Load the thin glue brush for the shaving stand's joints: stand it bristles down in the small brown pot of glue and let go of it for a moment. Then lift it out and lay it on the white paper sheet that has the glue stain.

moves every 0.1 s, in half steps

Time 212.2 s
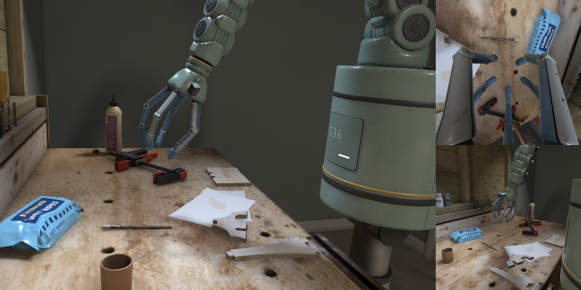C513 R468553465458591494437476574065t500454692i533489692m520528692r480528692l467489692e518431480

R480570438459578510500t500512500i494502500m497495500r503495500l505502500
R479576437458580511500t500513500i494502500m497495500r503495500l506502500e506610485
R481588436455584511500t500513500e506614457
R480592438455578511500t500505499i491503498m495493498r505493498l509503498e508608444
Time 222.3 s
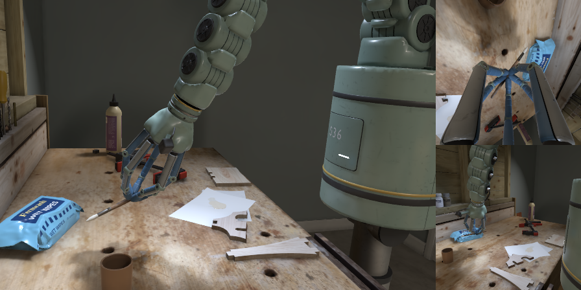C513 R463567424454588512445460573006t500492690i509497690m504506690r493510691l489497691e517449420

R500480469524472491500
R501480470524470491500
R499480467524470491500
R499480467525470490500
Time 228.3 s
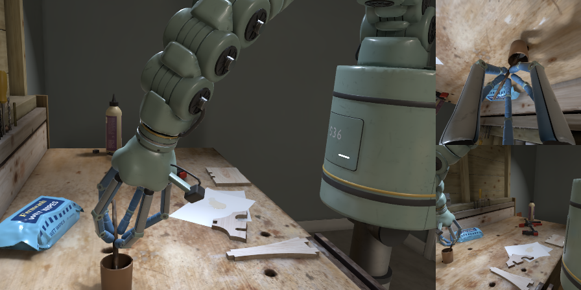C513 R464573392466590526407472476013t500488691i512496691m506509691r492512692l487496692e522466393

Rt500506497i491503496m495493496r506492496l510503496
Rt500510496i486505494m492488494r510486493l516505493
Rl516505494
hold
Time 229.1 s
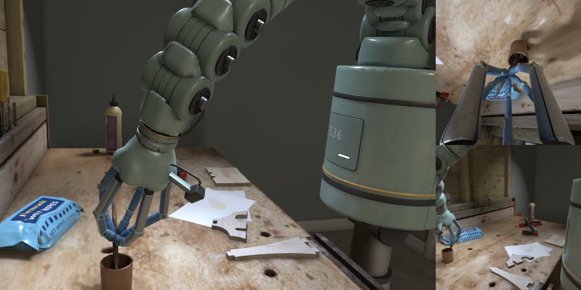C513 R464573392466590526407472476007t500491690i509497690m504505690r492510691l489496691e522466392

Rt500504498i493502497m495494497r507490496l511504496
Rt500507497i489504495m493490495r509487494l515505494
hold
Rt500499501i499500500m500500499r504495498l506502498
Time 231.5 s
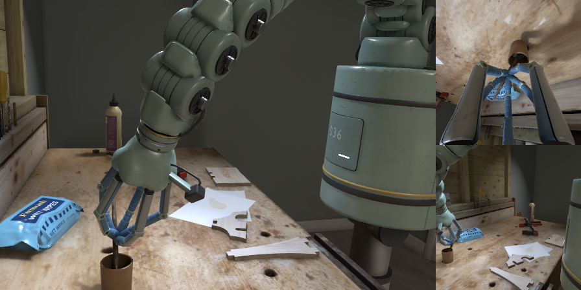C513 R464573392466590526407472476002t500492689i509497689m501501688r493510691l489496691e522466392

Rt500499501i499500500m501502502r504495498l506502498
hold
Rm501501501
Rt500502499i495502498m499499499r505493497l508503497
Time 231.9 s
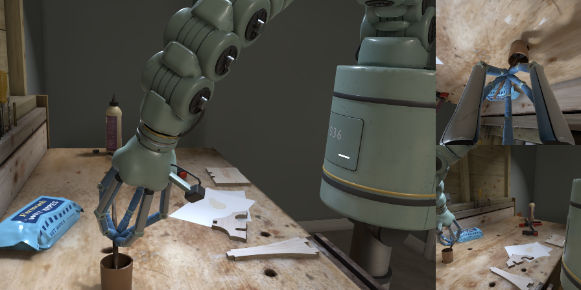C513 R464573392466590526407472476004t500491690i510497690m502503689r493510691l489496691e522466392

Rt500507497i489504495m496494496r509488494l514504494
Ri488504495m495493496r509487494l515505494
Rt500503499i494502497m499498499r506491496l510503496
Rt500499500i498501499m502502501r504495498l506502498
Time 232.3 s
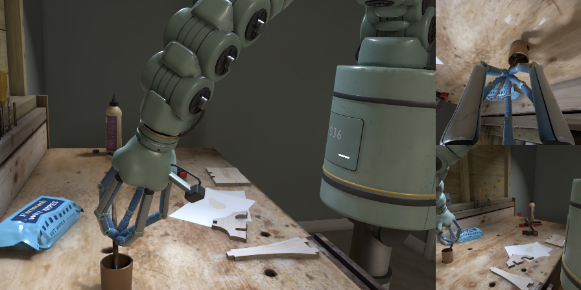C513 R464573392466590526407472476003t500492690i509497690m501501688r493510691l489496691e522466392

hold
Ri498501499
Rt500502499i495502498m499499500r505493497l508503497
Rt500507497i489504495m496494497r509488494l514504494
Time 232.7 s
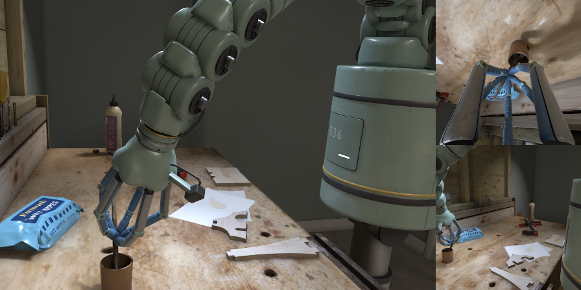C513 R464573392466590526407472476004t500491690i510497690m502502688r493510691l489496691e522466392

Rt500507497i488504495m495493496r509487493l515505493
R498492501t500503499i494502498m499498499r506491496l510503496
R498482504t500499501i498501500m502502502r504495498l506502498
R496466508
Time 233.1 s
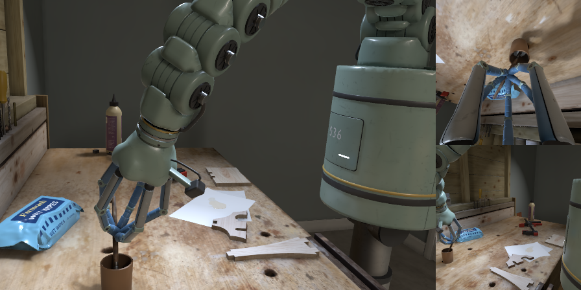C513 R464571393466590526407472476004t500491690i510497690m502502689r493510691l489496691e522464393

R496454511i498501499m501502501
R496444514t500503499i495502498m499499499r505493497l508503497
R498444517t500507497i489504495m496494496r509488494l514504494
R496448514i488504494m495494496r509487493l515505493
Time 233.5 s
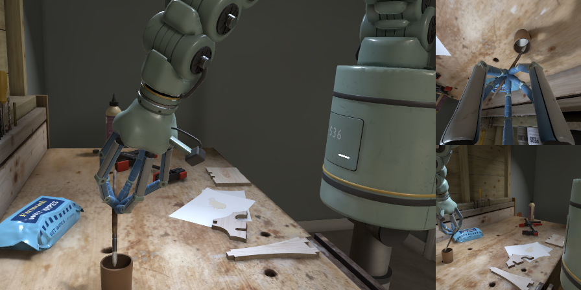C513 R463559396465590526407471476003t500492690i509497690m501502688r492510691l489497691e522453396

R496460511t500503499i493502497m499498499r506491496l510503496
R497478505t500499500i498501499m502502501r504495498l505502498
R500492503
Ri498501499
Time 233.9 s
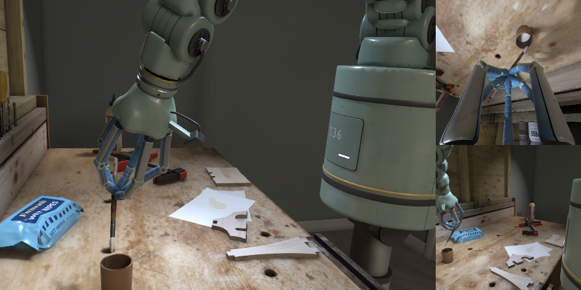C513 R462555397466590526407472476005t500491690i510497690m502503688r492511692l489497691e522448398

R500500500t500502499i495502498m499499500r505493496l507502497
Rt500507497i489504495m496494497r509488493l513504494
Rt500507497i488504495m495493497r510487493l514505494
Rt500502500i495502498m499499500r506492497l508503497
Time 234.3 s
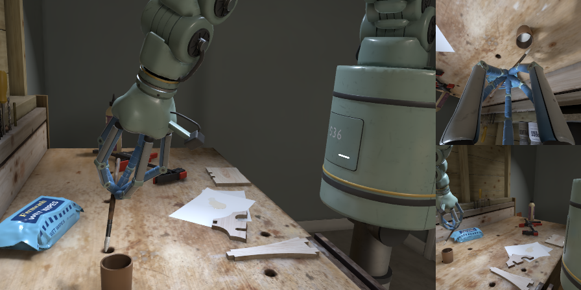C513 R462555397466590526407472476003t500492689i509497690m501501688r492511691l491497691e522448397

Rt500499500i498501499m502502501r504494497l504501498
Rr504494497
Ri498501499r504494498
Rt500501500i497501499
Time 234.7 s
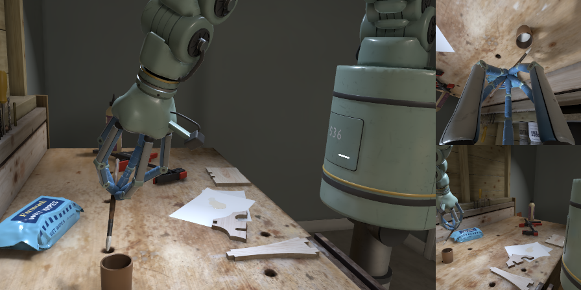C513 R462555397466590526407472476005t500491690i510497690m502503688r492511691l490497691e522448397

Rt500505498i491503496m497496498r508489495l510503496
Rt500507497i488504495m495493497r510487493l514504494
hold
Rt500500501i498501499m502502501r504494497l504501498
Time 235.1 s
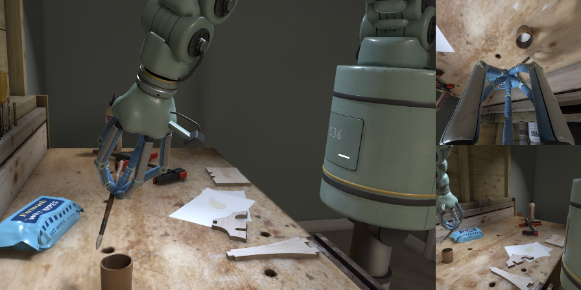C513 R462555397466590526407472476003t500492689i509497690m501501688r492511692l491497690e522448397

Rt500499501l503501499
hold
Ri497501499
hold
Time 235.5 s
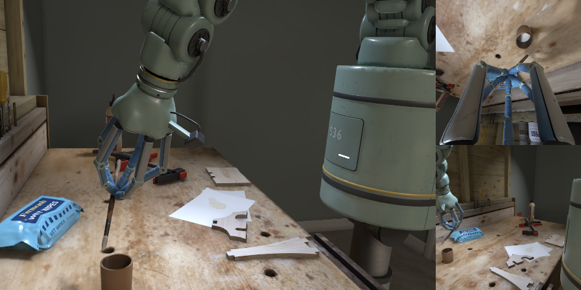C513 R462555397466590526407472476005t500491690i510497690m502503689r492511691l490497691e522448397

Rt500505498i491503497m497496498r508489495l510503496
Rt500507497i488504495m495493497r510486494l513504494
Rt500507497i488504495r510486493
Rt500499500i498501499m501502501r504494497l503501498
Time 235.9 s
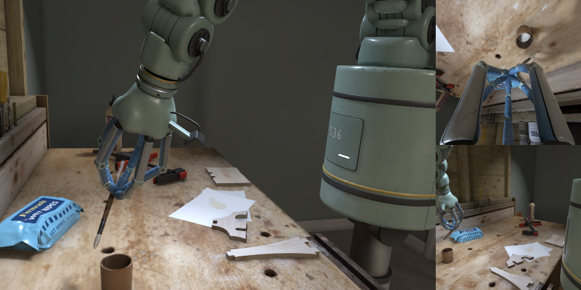C513 R462555397466590526407472476003t500492690i509497690m501501688r492511692l492497690e522448397

Rl503501499
hold
Rt500501500
Rt500503499i494502497m499498499r506492496l507502497
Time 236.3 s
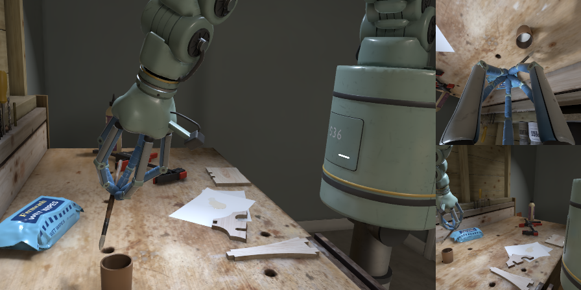C513 R462555397466590526407472476005t500491690i510497690m502503689r492511691l491497691e522448397

Rt500507497i488504495m495494497r510487494l512504494
Rt500503499i494502498m499499499r506491496l507502497
Rt500499500i498501499m501502501r504494498l503501499
Rt500499500l503501499
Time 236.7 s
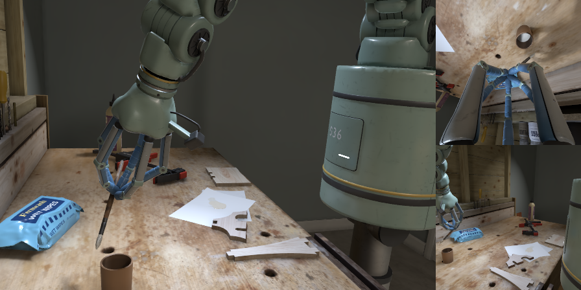C513 R462555397466590526407472476005t500491690i510497690m502502688r492511692l491497691e522448397

hold
Rt500501500
Rt500505498i491503496m497496498r508489495l509503496
Rt500508497i488504495m495493496r510486493l513504494
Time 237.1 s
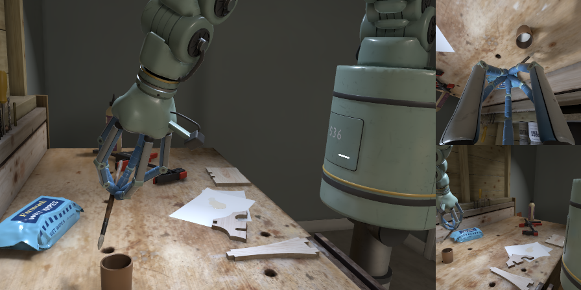C513 R462555397466590526407472476004t500492690i509497690m501502688r492511692l491497691e522448397

Rt500503499i494502498m499499499r506491496l507502497
R500500500498502501500t500500501i498501499m502502501r504494497l503501498
R507498515494506502500
R518498534490510503500i497501499l503501499
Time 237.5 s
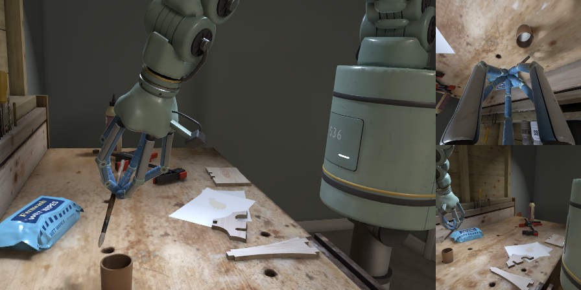C513 R463555399465590525407470479005t500491691i510497690m502503689r492511691l491497690e522447399

R529502554484514503500t500500499
R539506566480518504500
R545510574474522503500t500501499i495502498m500499500r505493497l505502498
R548514577471524503500t500506498i489504496m497495498r509488495l511503496
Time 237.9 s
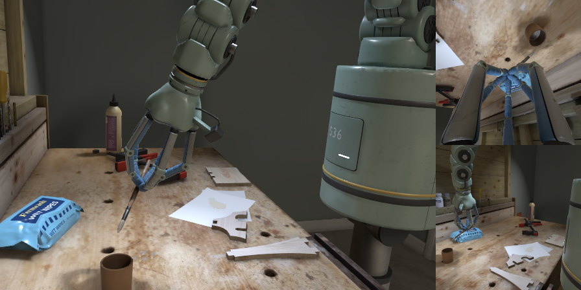C513 R472556412463592515407463497005t500491690i510497690m502503689r492511691l491497691e522439411

R541516572474524500500t500507497i487504494m495494496r510486493l513504494
R531512557480518498500t500501500i496501499m501501500r505494497l503501498
R527510545483514498500t500499500i498501499m501502501l502501499
R528512547483514498500
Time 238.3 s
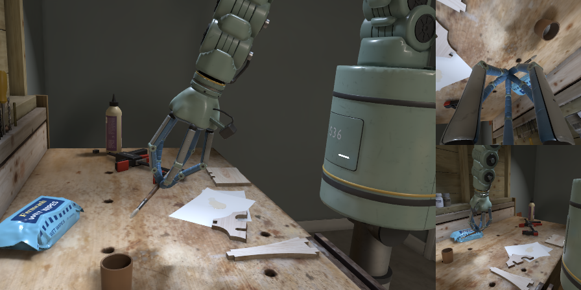C513 R479559424464593507408463514005t500491690i510497690m502503689r492511692l492497690e526437418

R529514548483516498500
R530516553482516497500t500501500
R530516553480516498500
R536520563477520498500i496501499
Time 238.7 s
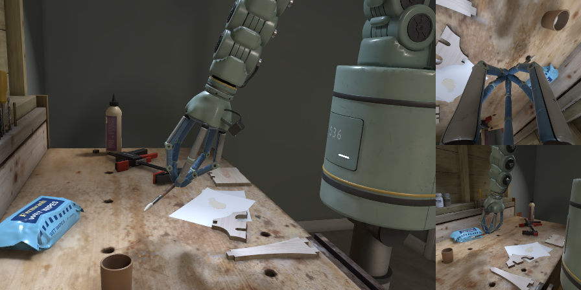C513 R486562435464593499411466530006t500491690i510497690m502503689r492511692l492497690e532441420

R544524575473524499500e507542541
R546526584472524497500
R544526583472524497500t500502500i495502499r503496499l503501499
R546528581471524496500i495502498e459534598
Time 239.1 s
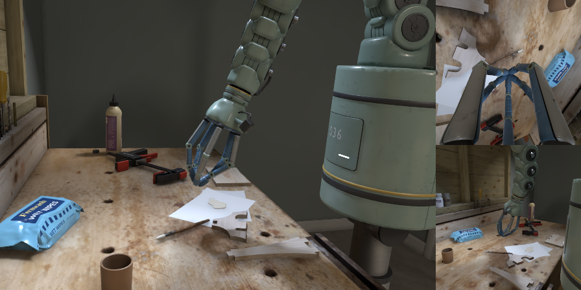C513 R494566450464593489417473549003t500491690i510497691m502503689r494508690l492497690e533451430

R549532584471526496500t500500501i499500500m503504502r501499501l500500501
R547534583469526494500t500502499i495502498m500500501r502497498l503501499
R549532582471524493500t500500501i499500501m503504503r500499501l500500501
R550534583471522493500t500502500i496501499m499499500r503496499l503501499
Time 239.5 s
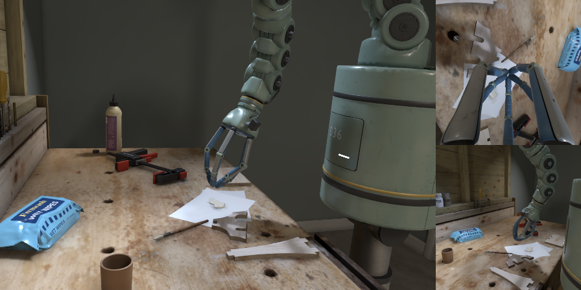C513 R505574468464590475429491570006t500491691i510497692m504506691r494509692l491497691e526459455

R547536583472522494500t500503499i494502498m498498499r504495498l505502498e474510736
R542536574474522493500t500501500i499500499m501501500r501499499l501500500
R536536572476520493500t500499500i499500500
R531538557482514494500t500499500
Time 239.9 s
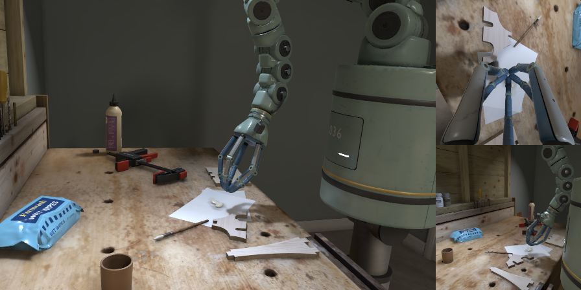C513 R514581483464586465440507579006t500491692i510497692m505507691r494508692l491497692e526464497

R519536533489508496500r501499500
R511526517t500501500
hold
R500500500
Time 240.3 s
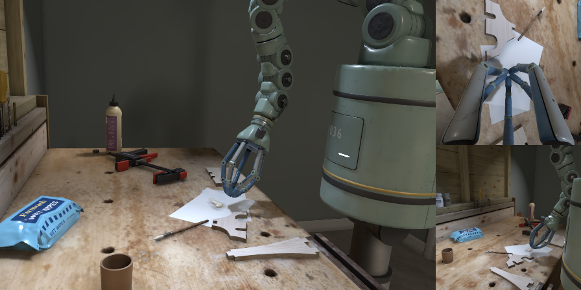C513 R516586486464585462442511580007t500491692i510497692m505507691r494508692l491497692e530468509

hold
R500500503500502500500
R500500500
hold
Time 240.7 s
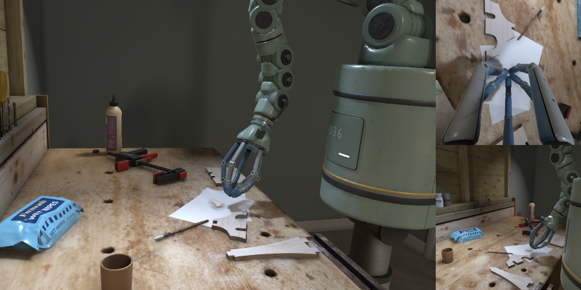C513 R516586486464586463442511581007t500491692i510497692m505507691r494508692l491497692e530468509

hold
hold
hold
hold
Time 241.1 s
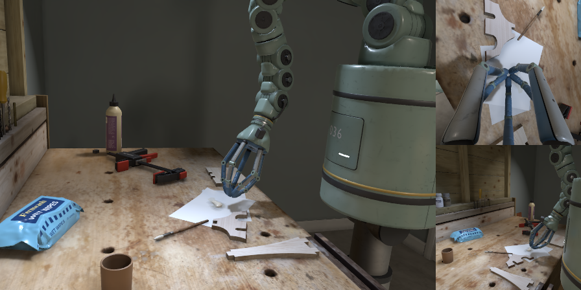C513 R516586486464586463442511581007t500491692i510497692m505507691r494508692l491497692e530468509

hold
hold
R492484491t500495500i504499500m503504501r498503500l495498500
R484468477t500489500i509497500m507509501r494508500l490497500
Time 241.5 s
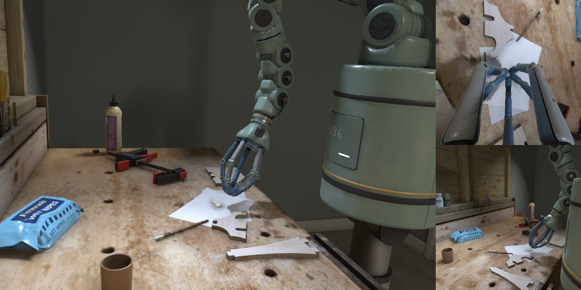C513 R515584485464586463443511581008t500490692i510497692m506508691r494509692l490497692e529467507

R467466457499502498500t500484499i514495499m509513500r491512499l485495499
R456474440496504498500t500488500i512496500m508510500l488496500
R449482431496506498500
R443486425i503499500r498502500
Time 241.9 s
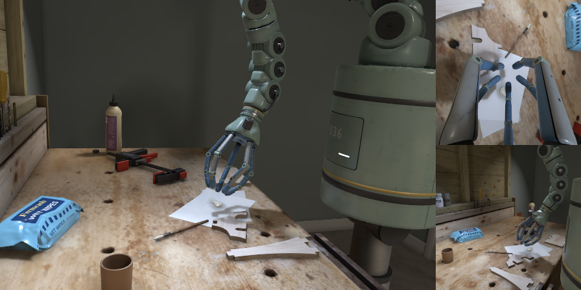C513 R506578472464585463445513583039t500474692i524492692m515521692r485521691l476492692e522461494

R441492422497504500500
R442496423496506498500
R446502428497506497500
R447504429497504500500
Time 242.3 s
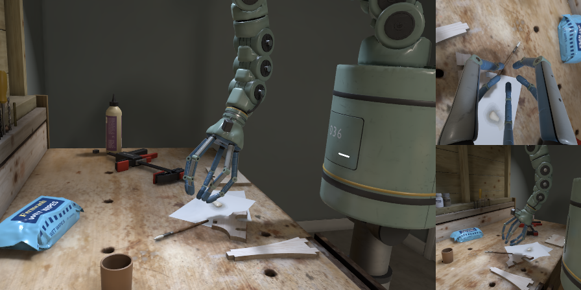C513 R495578458464585462448515584040t500474692i525492691m515521692r485521691l475492692e516459480

R452510438498504501500
R462514451499504498500
R475518463
R483518476498502501500
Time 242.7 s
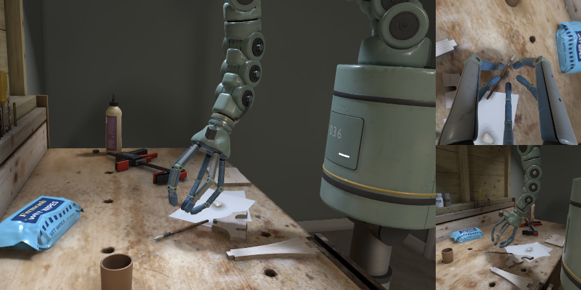C513 R486581446464585462450517585040t500474692i525492691m515521692r485521691l475492692e512461471

R491514489
R496506495
hold
hold
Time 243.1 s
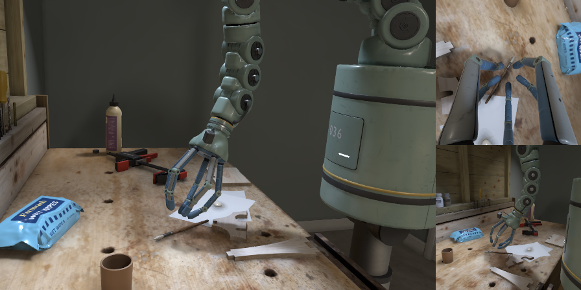C513 R485582445463585462451517585040t500474692i525492691m515521692r485521691l475492692e511464470

hold
hold
hold
hold
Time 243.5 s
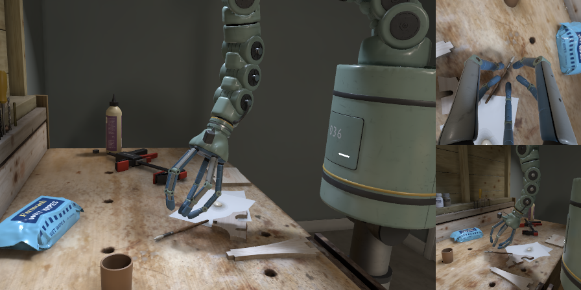C513 R485582445463585462451517585040t500474692i525492691m515521692r485521691l475492692e511464470

hold
hold
R501522502t500501500i499500500l501500500
R501542502500502500500t500503500i497501500m498498500r501499501l503501500
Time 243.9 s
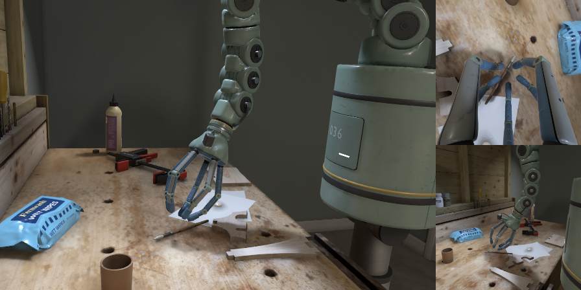C513 R485585445463585462451516585039t500474692i525492691m515521692r485521691l476492692e511465470

R503542503t500504499i496501499m497496499r502497500l505502499
R505532503t500508497i490503497m493490496r506491497l511503497
R505524506t500504500i496501500m498497500r502497500l503501500
R506522508t500501500i498501500m499498500r501498500l502501500
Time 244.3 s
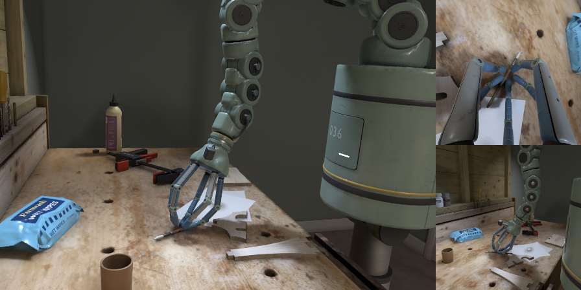C513 R486592446462585462451517586025t500481691i518494690m510514690r489516690l483494690e511473473

R505514506t500504499i495502498m497495498r504495498l505502498
Rt500501500i499500500m499499500r500500501l500500501
Rt500504499i494502498m497495498r502497499l504501499
Rt500504499i494502499m497496499r503496499l506502499
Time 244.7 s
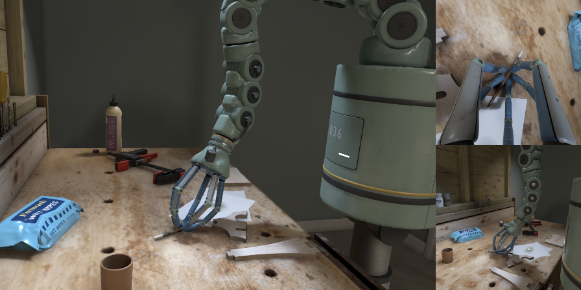C513 R487593447462585462451516586018t500484690i514495689m508511689r491512689l486495690e511474474

Rt500508498i490503497m494491497r506492497l510503497
Rt500507498i492503497m495493497r506492497l511503496
Rt500505499i493502498m496494498r507491497l511504496
Rt500504499i494502498m496495498r507491496l511504496
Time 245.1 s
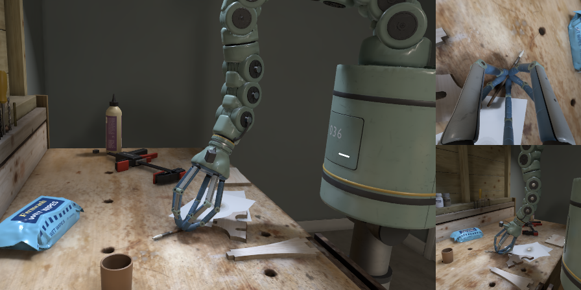C513 R487593447462585462451516586008t500491688i508498688m504506687r492511689l489496689e511474474

Ri494502498
Rt500500501i498501500m499499500r504494498l507502498
Rt500497502i502499502m502502502r502497500l503501500
hold
